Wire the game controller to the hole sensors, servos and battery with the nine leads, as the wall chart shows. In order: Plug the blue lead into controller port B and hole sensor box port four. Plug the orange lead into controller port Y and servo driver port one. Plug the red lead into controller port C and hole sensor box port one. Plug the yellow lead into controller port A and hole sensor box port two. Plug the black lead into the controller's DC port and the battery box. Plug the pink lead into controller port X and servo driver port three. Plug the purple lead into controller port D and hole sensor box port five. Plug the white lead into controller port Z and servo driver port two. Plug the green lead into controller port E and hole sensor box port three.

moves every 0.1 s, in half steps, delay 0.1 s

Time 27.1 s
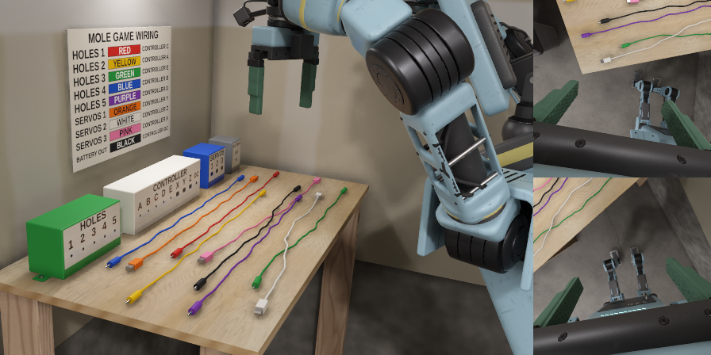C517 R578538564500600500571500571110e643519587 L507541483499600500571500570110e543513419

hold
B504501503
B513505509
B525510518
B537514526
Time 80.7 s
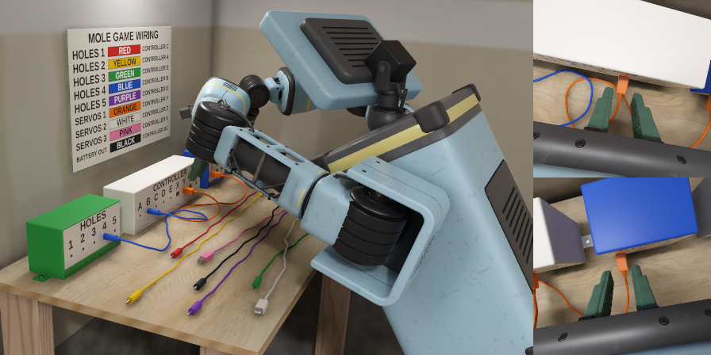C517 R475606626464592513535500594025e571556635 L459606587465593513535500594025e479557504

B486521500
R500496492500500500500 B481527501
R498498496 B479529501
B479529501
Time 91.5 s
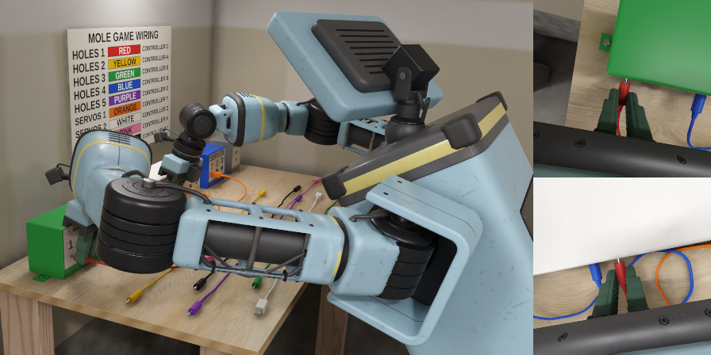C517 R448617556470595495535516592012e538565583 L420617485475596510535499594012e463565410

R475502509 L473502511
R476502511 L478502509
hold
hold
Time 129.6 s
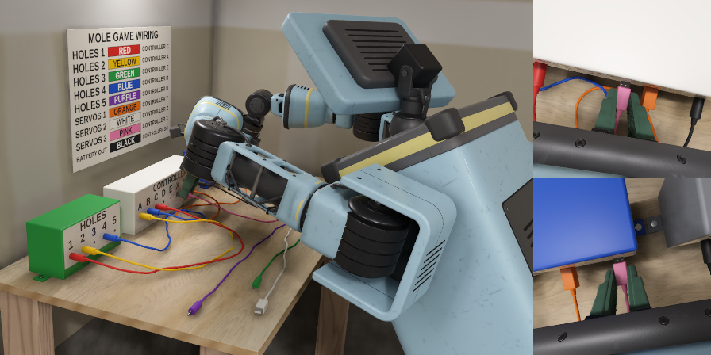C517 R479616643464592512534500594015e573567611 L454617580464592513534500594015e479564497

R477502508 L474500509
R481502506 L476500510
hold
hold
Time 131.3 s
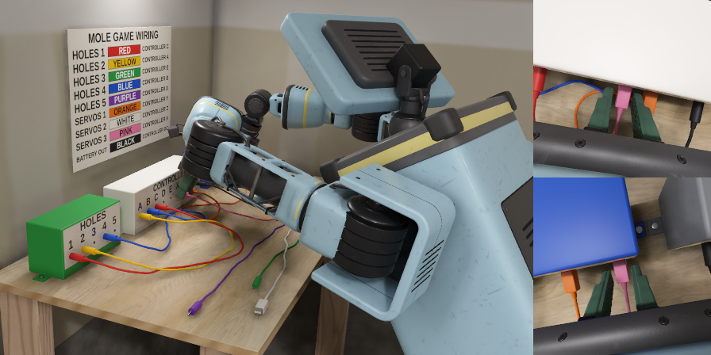C517 R479616643464592513534501594025e572568611 L453616581463592513534500594025e479564497

R509460497e509476501 L511458495
R519462494 L513460495
R532466488 L515470493
R540480484 L516482494
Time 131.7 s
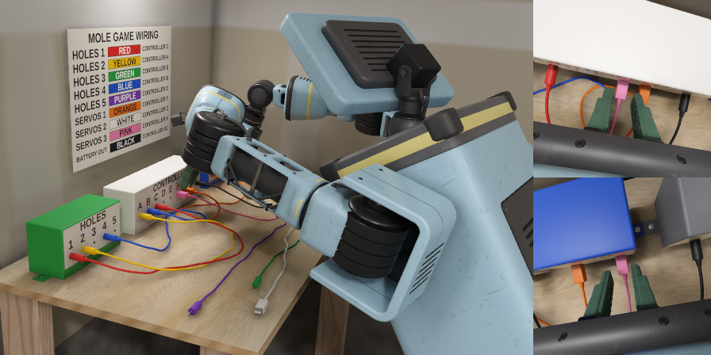C517 R481609642463592513534500594025e575563612 L455609580463592513534500594025e479560496

R537494485 L515492496
R527500489 L509498497
hold
R501500498
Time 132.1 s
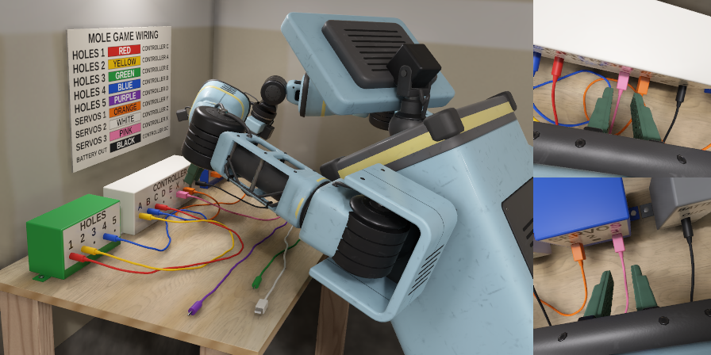C517 R489606639463592513534500594025e585560617 L458606579463592513534500594025e479558495

hold
hold
B498501505
B491505519
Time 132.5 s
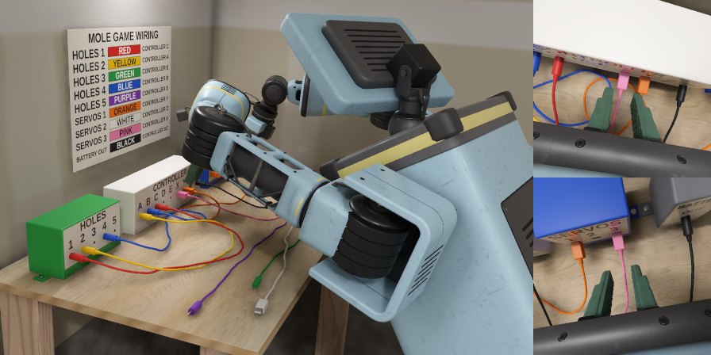C517 R489606639464592513534501594025e585560617 L458606579463592513534500594025e479558495

B483509536
B479511546
B480510543
B487507529
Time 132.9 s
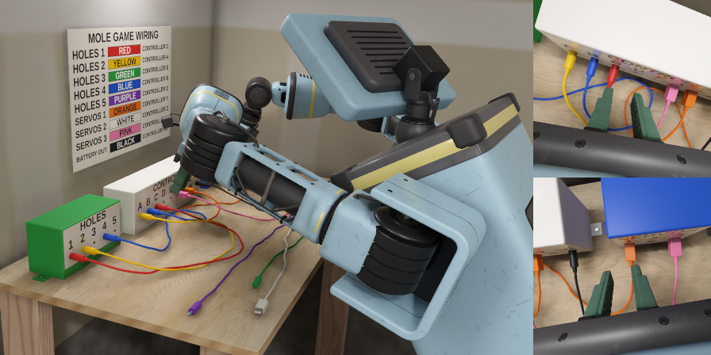C517 R475606618462592509523500597025e575560609 L451606555462592509523500597025e481558478

hold
hold
hold
hold
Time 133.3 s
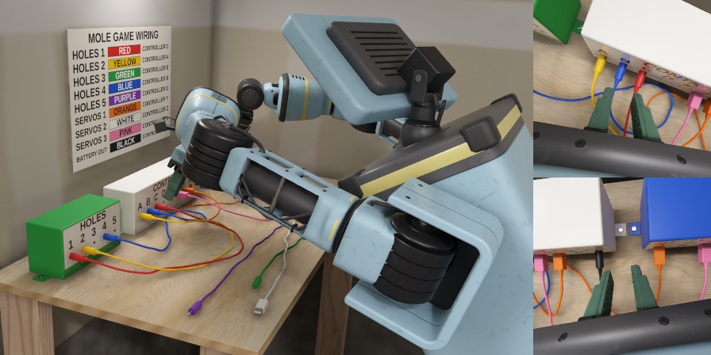C517 R472606613462592507520500598025e570560604 L450606549462592508520500598025e482558469

hold
hold
hold
R506502500500506500509 L503502491500496500509
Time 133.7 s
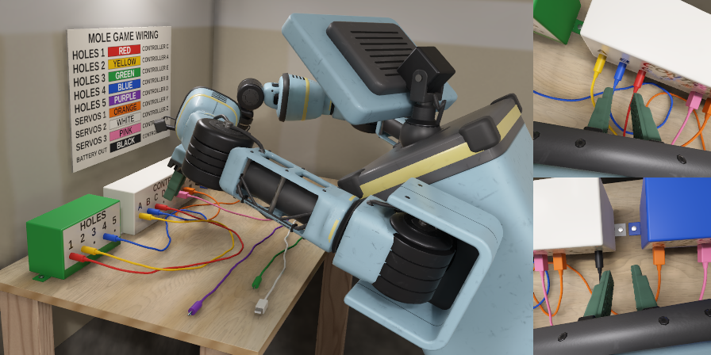C517 R472606612462592507520501598025e570560604 L450606549462592508520500598025e482558469

R514502500500512500500 L506502476500490500500
R525502499499520499500 L510502457501480499500
R532504498499528499500 L515504446503474497500
R538504497499532499500 L518506434500470497500
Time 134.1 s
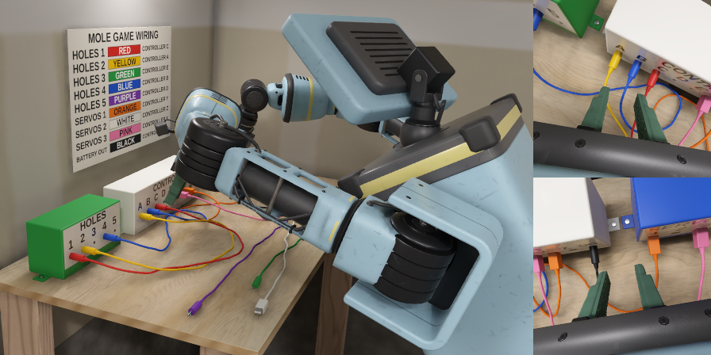C517 R476607612464592511532501595034e573560606 L452607542462592504509499600034e480557465

R541504497499534499500 L519506430500468497500
R544506497497536497500 L519506430500468497500
R542506496497534497500e524484506 L519506430500468497500
R542506496499534499500 L520506431501468496500
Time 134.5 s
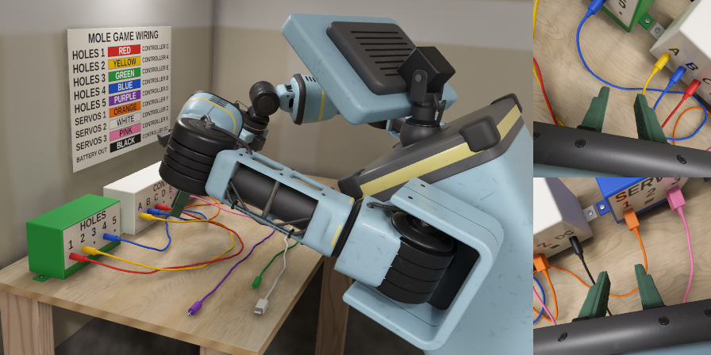C517 R485608612469593519555502583034e579558608 L456608527463593496486499599034e476555455

R542504496499536499500 L520506431501468496500
R544506497497536497500 L520506431500466497500
R542506499497534497500 L519506433500466497500
R542506496499534499500 L519506433500468497500
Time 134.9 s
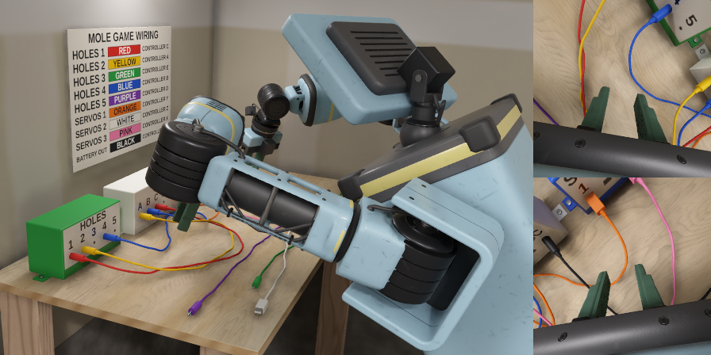C517 R495609611476594525576502566034e584555610 L461609512467594488461498592034e473555444

R542506496499534499500 L520506431500468497500
R542506496497534497500e517492502 L520506431501468499500e494494451
R542506496497536497500e517490502 L520506431503468497500e497494448
R544506494499536499500 L520506431501468496500
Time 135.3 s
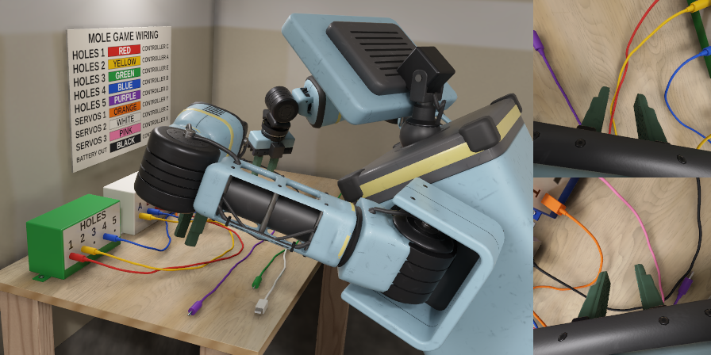C517 R504610610484594529590502543034e588554611 L465610497472594482440497580034e471554433

R544506494499534499500 L520506431500468497500
R542506496497534497500 L522506433500468497500
R544506494497534497500 L521506434500468497500
R547508494499534499500 L519508436501468496500
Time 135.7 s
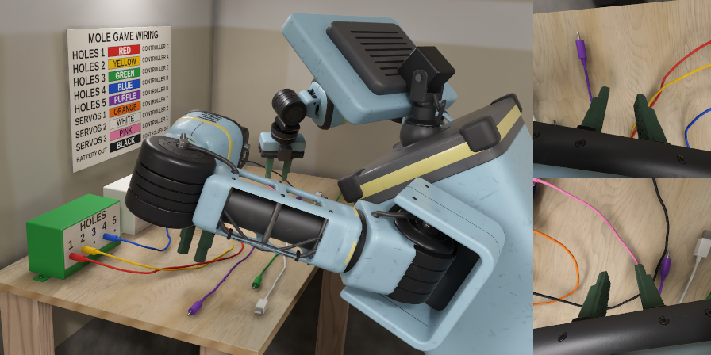C517 R514612609493595531598501518034e592554612 L470612482479595476422498563034e471555421

R549510494499534499500 L521510437501468496500
R551512493497534497500e523500505 L519512441500468497500
R548514493497532497500e521498504 L517514450501472499500
R537512496499524499500 L512510464501478499500
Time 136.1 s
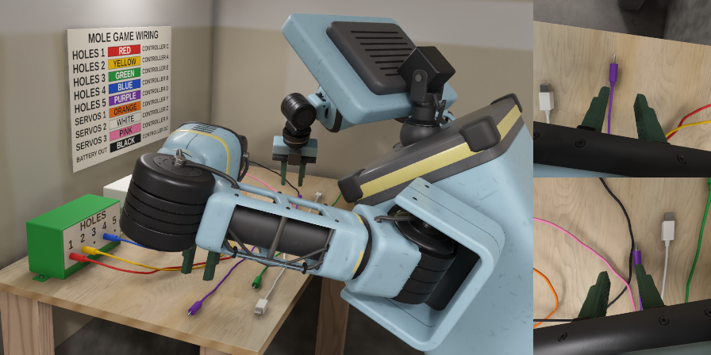C517 R525614608502595530600501492034e597555613 L475614469487595473409500542034e471557410

R525508496499514499500 L508506477499486499500
R513504498499506499500 L504504490499494499500
R503502500500502500500
hold
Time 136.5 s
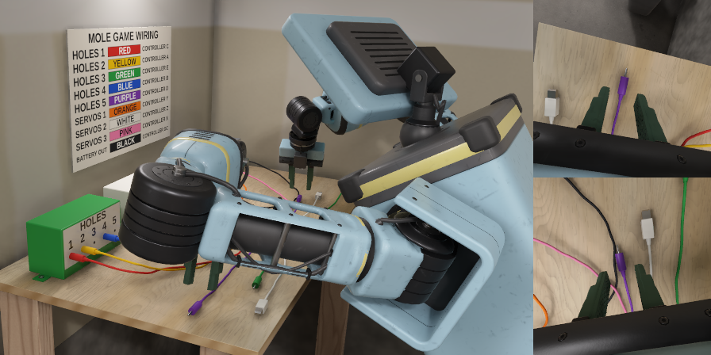C517 R529616607505596529598500482034e600555614 L476616465490596472406500534034e472559404

hold
R499510501500500500484 L499512499500500500489
R499520504 L497524497500498500500e500502497
R500530506500498500500 L494534495e498510496
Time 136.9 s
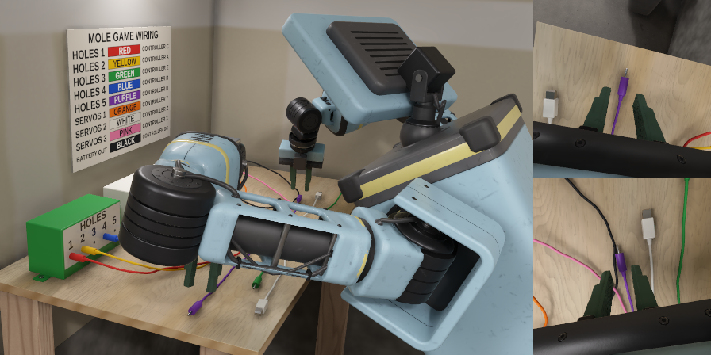C517 R529617607505595529598500482019e600555614 L476617464490596472406500534024e472559404

R503534508 L496538493501498501500e498516496
R509528505 L497530494
R516518501 L498518496
R516508501
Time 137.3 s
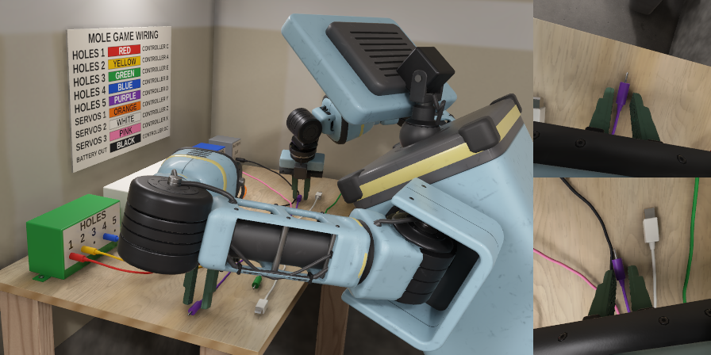C517 R530623608505596529599500483018e601558615 L475624463490596472405500532023e472562403

R514506500 L500504500
R507506498 L500502500
R503508500 L500502500
R500506500
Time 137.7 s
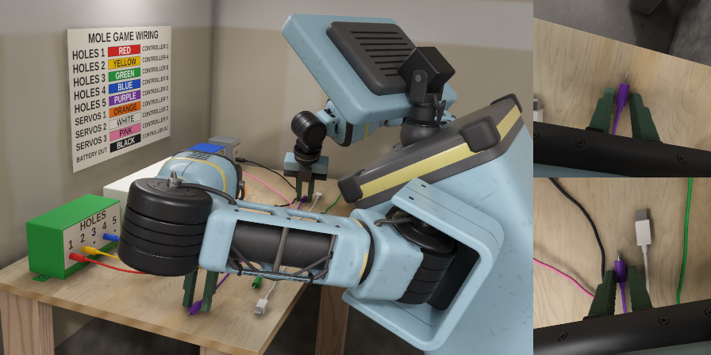C517 R533625608505595529599500483018e603559616 L475625463490596472405500533023e472562403

hold
R500502500499500499482 L500502500500500500477
hold
R500502500500500500500
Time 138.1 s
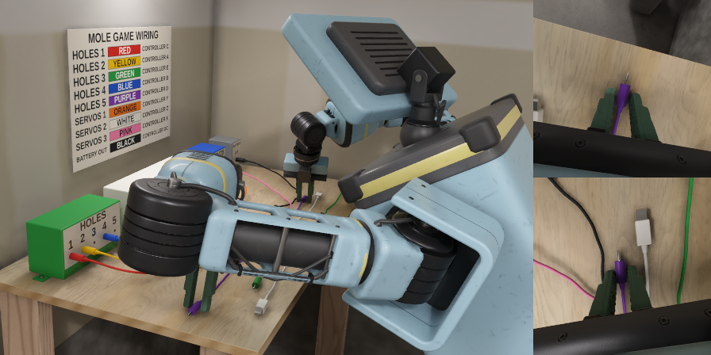C517 R533625608505596529599500483012e603560616 L476625463490596472405500533014e472562403

hold
hold
hold
R500490500 L500490500
R500478500 L497478500
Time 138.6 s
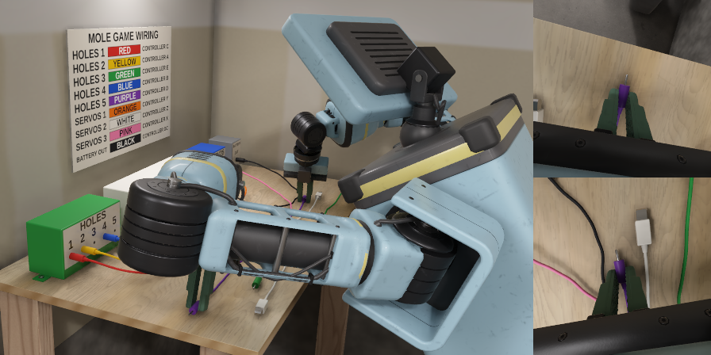C517 R533625608505596529599500483012e603560616 L475625463490596472405500533011e472562403

R492462500500498500500 L493462504500504500500
R482454499500492500500e493476493 L485454510500510500500
R462456497499484501500e477474489 L470458524499518501500
R443464499499478501500 L453466535499526501500
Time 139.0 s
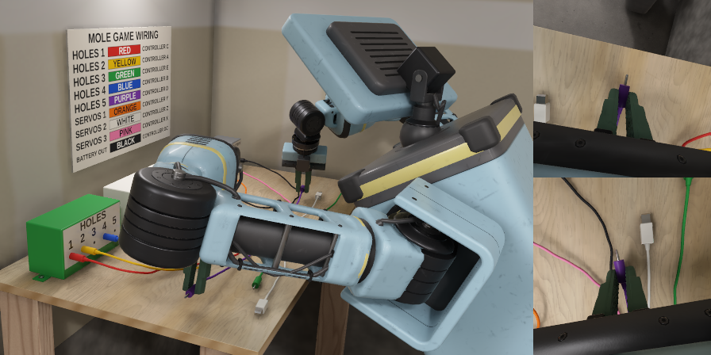C517 R530617608504596529599500487012e602557615 L473617465489596473407500538011e472560403

R431474498499472501500 L442472544499532499500
R425476495500468503500 L436476547500536500500
R423476494500468503500 L438476549500536500500e497486535
R425478493499468501500 L438478549500536500500
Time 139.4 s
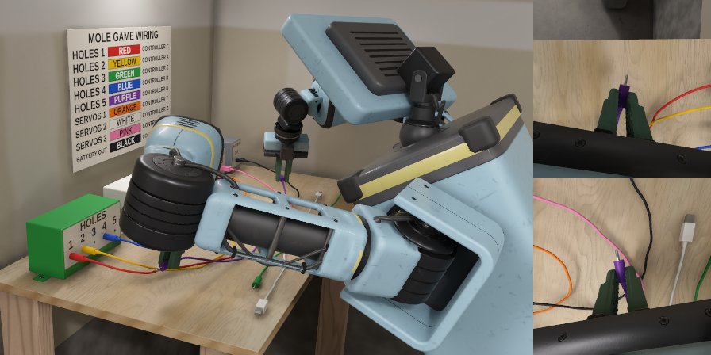C517 R514611607496596528600501509012e593554612 L460611474483596476419500559011e471557410

R427484484499468501500 L446482548501538501500
R430490473500468503500e454492479 L458490548501538501500
R435494458500468503500e455492477 L472496545499536501500
R440500447497468503500e454502479 L482500543499536501500
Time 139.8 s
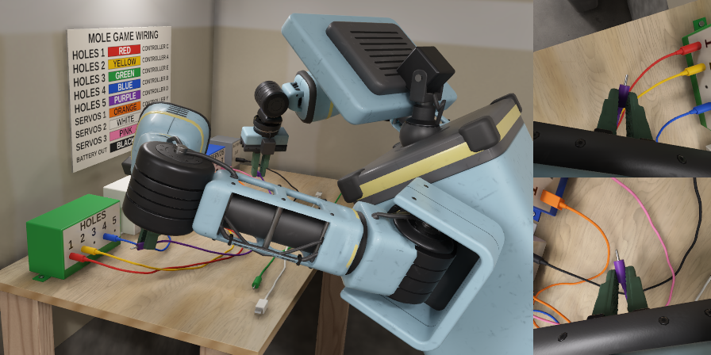C517 R499607603489596526594502533012e582552608 L449607484477596482439501579011e471556418

R442504442497468503500e455502477 L484502543500538500500
R442504442499468501500 L484504543501538499500
R441504440499468501500 L487506543500536500500
R441506440499468501500 L487506543501536501500
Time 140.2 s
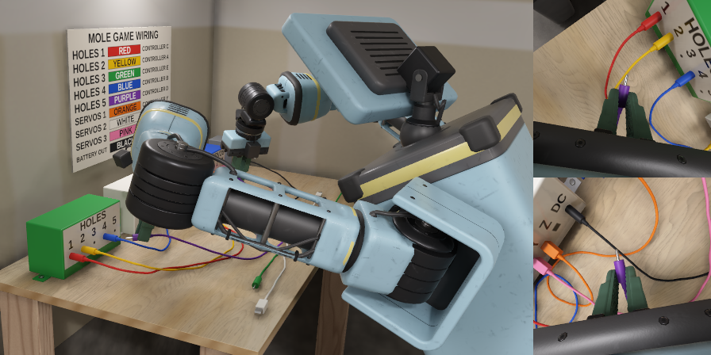C517 R486608590482596520583504555012e571552602 L445608494474596489464501593011e470556424

R443504441499468504500 L489504544500536500500
R443504441499470504500e455506466 L490504543500536500500
R443504441499470501500e453508462 L489504544500536500500
R443504441499468501500e453508459 L486504541500536500500
